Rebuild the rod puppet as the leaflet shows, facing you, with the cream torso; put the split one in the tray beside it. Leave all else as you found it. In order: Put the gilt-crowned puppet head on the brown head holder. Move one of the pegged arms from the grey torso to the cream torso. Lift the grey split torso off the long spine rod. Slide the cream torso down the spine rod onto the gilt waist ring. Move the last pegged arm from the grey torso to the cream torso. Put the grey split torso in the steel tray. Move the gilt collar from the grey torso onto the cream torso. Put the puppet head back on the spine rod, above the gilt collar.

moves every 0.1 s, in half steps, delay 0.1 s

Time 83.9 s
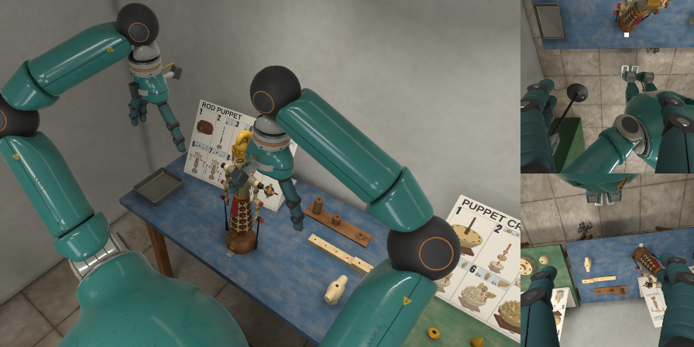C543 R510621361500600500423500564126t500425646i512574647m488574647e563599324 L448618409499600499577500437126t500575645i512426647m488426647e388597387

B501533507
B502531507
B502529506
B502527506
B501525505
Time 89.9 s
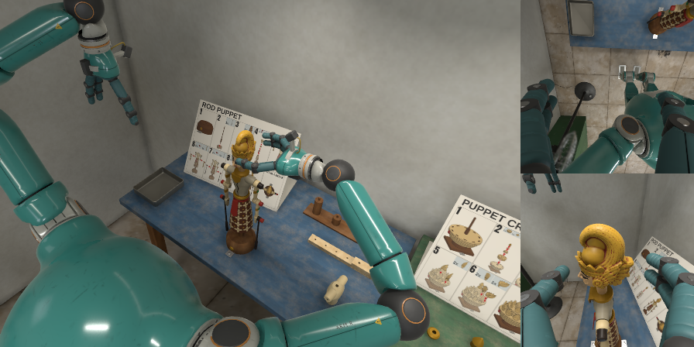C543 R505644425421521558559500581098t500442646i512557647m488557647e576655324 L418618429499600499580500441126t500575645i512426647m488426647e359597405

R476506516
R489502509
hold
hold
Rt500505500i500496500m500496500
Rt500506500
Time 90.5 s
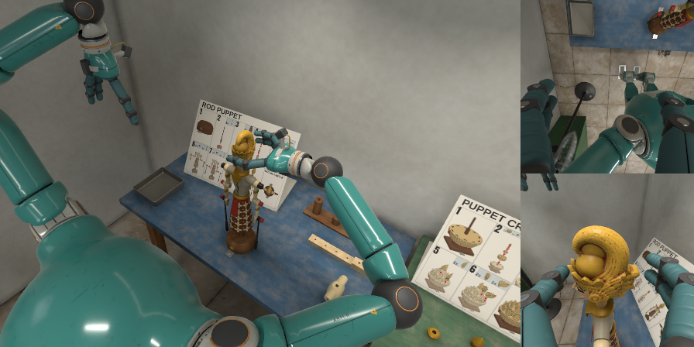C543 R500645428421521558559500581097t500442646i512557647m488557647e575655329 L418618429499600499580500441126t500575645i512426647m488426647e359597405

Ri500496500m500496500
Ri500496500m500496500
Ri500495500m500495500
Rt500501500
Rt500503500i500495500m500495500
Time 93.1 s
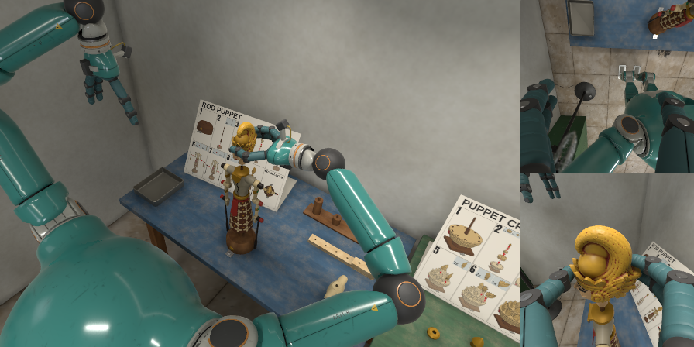C543 R500638428421521558559500581071t500452645i512535647m488546647e574651330 L418618429499600499580500441126t500575645i512426647m488426647e359597405

hold
hold
R523498494500504500500 L506506503501504494500t500492500i500509500m500509500
R549496491500510500500 L514514503503510486500t500488500i500512500m500512500
R578496487500516500500 L520522506504516478500t500489500i500511500m500511500
R594498487500520500500 L525528508505518472500t500491500i500511500m500511500
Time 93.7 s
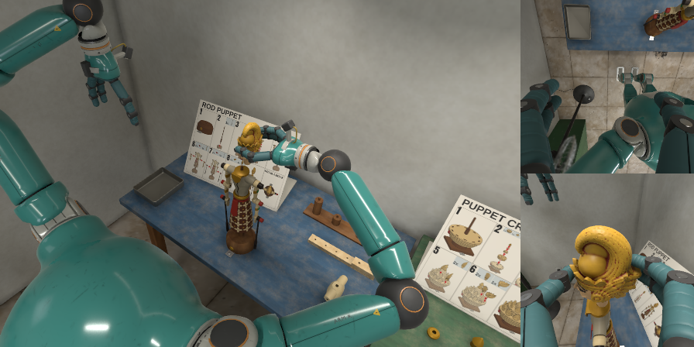C543 R506638427423521561562500578071t500452645i512535647m488546647e575651326 L420620430504600500578497438116t500568646i512434647m488434647e357599406

R599512492500522500500 L527532509505520470500t500493500i500511500m500511500
R594526501500522500500 L527530509505522468500t500494500i500511500m500511500
R589544511500520500500e505516464 L529530511505522468500t500494500i500511500m500511500
R585558518500520500500e503522474 L529532511507520469500t500494500i500511500m500511500
R580572524500520500500e502530482 L529532509507520471500t500493500i500511500m500511500
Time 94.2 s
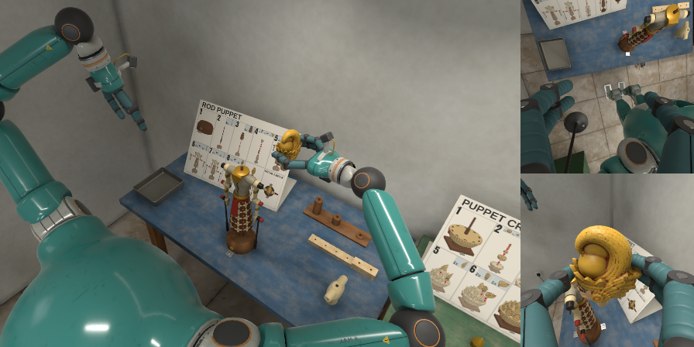C543 R531643427436521574576500565071t500452645i512535647m488546647e578653313 L428628433532595502562481424088t500556646i512451647m488451647e350615417

R576576525500520500500 L529532509505520470500t500492500i500511500m500511500
R576580527500520500500 L529536511505520470500t500491500i500512500m500512500
R576574527502522500500 L529534511505520468500t500491500i500512500m500512500
R574576527500522500500 L531534511505520470500t500491500i500512500m500512500
R574576525500522500500 L531536511505520470500t500490500i500513500m500513500
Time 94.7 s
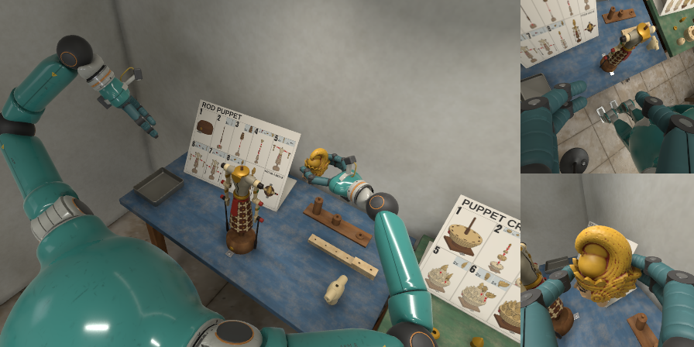C543 R553664434452521585587500549071t500452645i512535647m488546647e578664311 L436637435557582498539471413059t500544646i512468647m488468647e350642433

R574576525500520500500 L529536511505522470500t500488500i500506500m500506500
R576576527500520500500e492536515 L529536513505522470500t500488499i500505499m500505499
R576576527500522500500 L531536513507520471500t500487499
R572578527500522500500 L531536511507520471500t500496499i500505499m500505499
R562578524500518500500 L531534511505520470500t500489496i500511497m500511497
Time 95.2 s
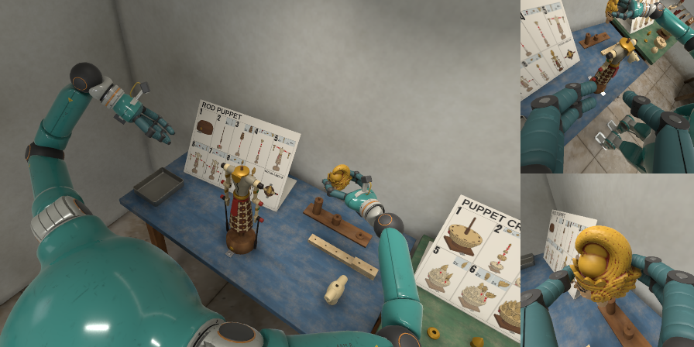C543 R574684441469521593595500532071t500452645i512535647m488546647e576675314 L445646439577563488512468406030t500527646i512479646m488479646e357670439

R548580523500516500500 L531536513505520470500t500498500i500499500m500499500
R530580519 L531536513507520469500t500490498i500505499m500505499
R513574515 L531536513507520469500t500501502i500495502m500495502
R503560510 L533538513505520470500t500498500i500501500m500501500
R499544506498502500500 L535538513505520470500t500503502i500496501m500496501
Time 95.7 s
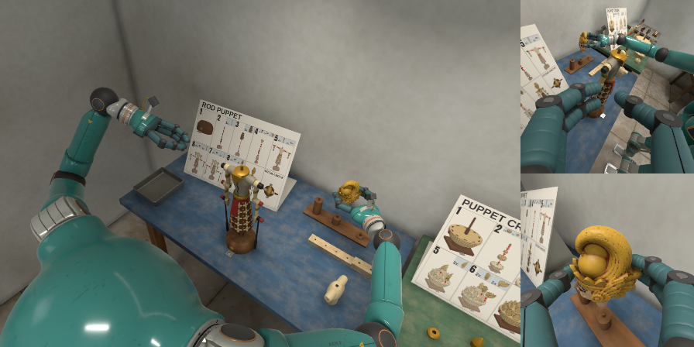C543 R585706447479520596598500522071t500452645i512535647m488546647e570689322 L454655442588540475484474405016t500517644i512485646m488485646e366695436

R500524502 L535540513507520471500t500502501
L537542512507520471500
R500500500 L541538508505520472500
L544532502505520472500
L543522492506518475500
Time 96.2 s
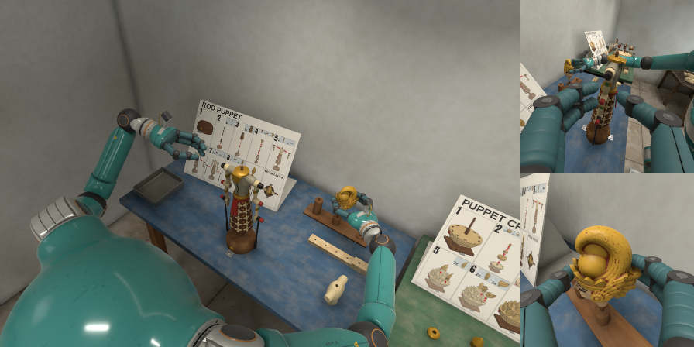C543 R585712448480521596598500521071t500452645i512535647m488546647e568692324 L464665445589516458460487409022t500520645i512481646m488481646e380712430

L542514486506514476500
L536506483504510482500
L530504483501508488500
L517500490
L504500496500502498500
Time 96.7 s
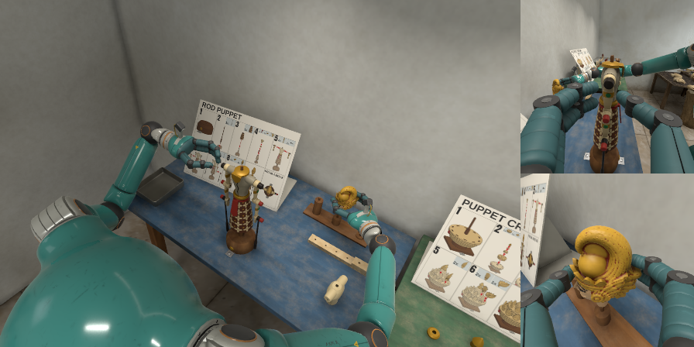C543 R585712448480521596598500521071t500452645i512535647m488546647e568692324 L475669441585500447447499415022t500520645i512481646m488481646e393718426

hold
hold
hold
R500502498
R500504496
R501504494
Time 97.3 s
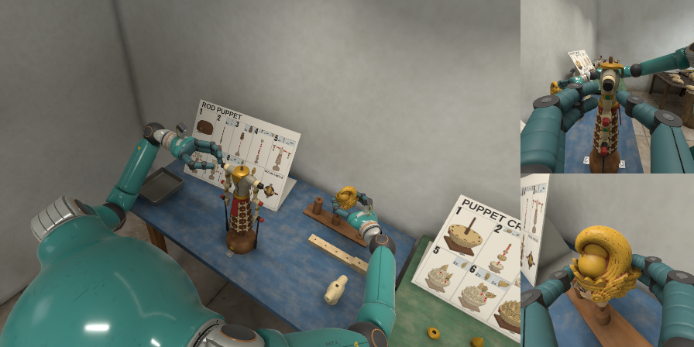C543 R585712448480521596598500521071t500452645i512535647m488546647e568692324 L475668441584500446446500416022t500520645i512481646m488481646e393719426

R501504494
R498506498
R498508502
R498508504
R500506504
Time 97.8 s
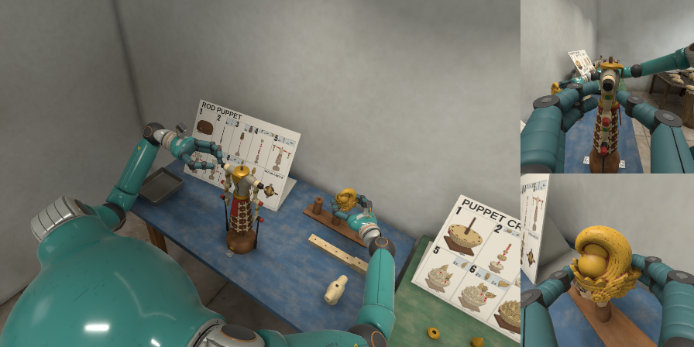C543 R585714447480521596598500521071t500452645i512535647m488546647e567693323 L475668441584500446446500416022t500520645i512481646m488481646e393719426

R500508502
R500508500
R498510500
R498510500e498500502
R500500500
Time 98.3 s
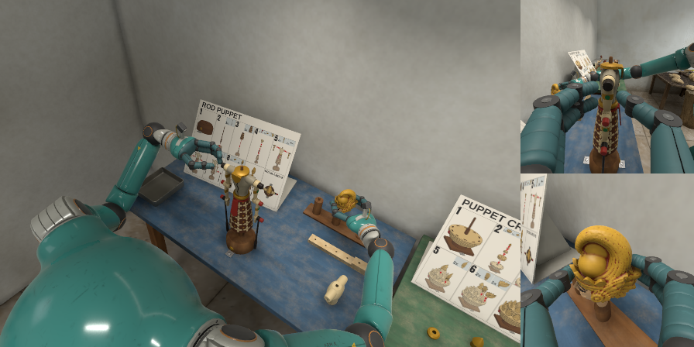C543 R585715448480521596598500521071t500452645i512535647m488546647e567694324 L475668441584500446446500416022t500520645i512481646m488481646e393719426

hold
hold
hold
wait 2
R500500500
R498496500
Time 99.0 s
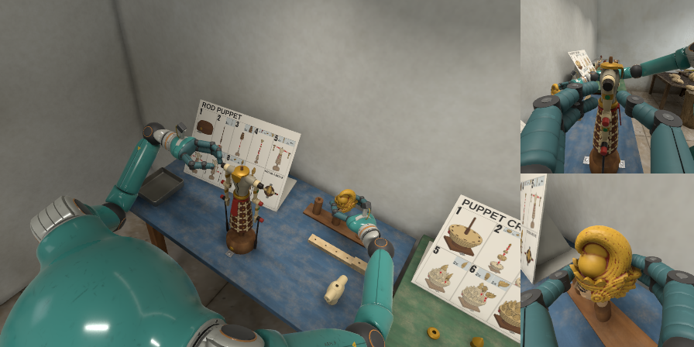C543 R585715447480521596598500521071t500452645i512535647m488546647e567693324 L475669441584500446446500416022t500520645i512481646m488481646e393718426

R498496502
R500498502
R500504502
R500508500
R500510500
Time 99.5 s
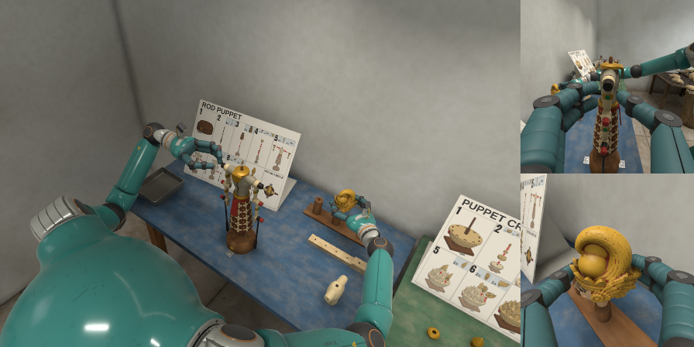C543 R585716448480521596598500521071t500452645i512535647m488546647e567693324 L475668441584500446446500416022t500520645i512481646m488481646e393718426

R500510500
R500508500
R500508500
R498508500
R498506500
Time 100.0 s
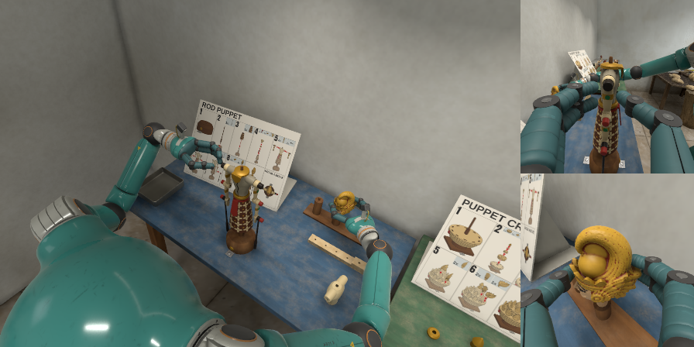C543 R585718448480521596598500521071t500452645i512535647m488546647e566695325 L475668441584500446446500416022t500520645i512481646m488481646e393718426

R500502500
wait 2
Rt500512500i500490499m500491500
Rt500504500i500497500m500497500
Rt500499500i500501500m500501500
Rt500498500i500502500m500502500
Rt500497500i500503500m500503500
Rt500496500i500505500m500504500
Rt500489500i500520500m500511500
